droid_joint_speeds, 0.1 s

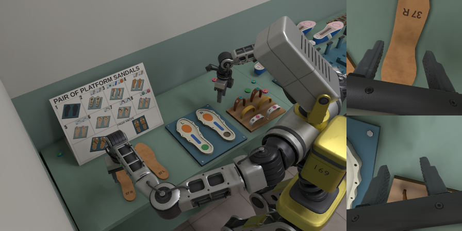R joints 95 38 -110 87 -85 73 31, 498 -194 60, 1 1 -100, 30 -95 0, 46. L joints 64 58 -63 75 76 -90 -12, 493 419 53, 0 0 -100, 42 91 0, 59. Torso joints 378. Base. Camera -143 780 1060, 51 -51 -70, -72 -69 -3

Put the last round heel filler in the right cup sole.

[0.01, 0.62, 0.01, 0.04, -0.06, 0.08, -1.70, 0.58, 0.00, 0.00, 0.00, -0.01, 0.00, 0.00, 0.00, 0.46, 0.000, 0.000, 0.000, 0.00]
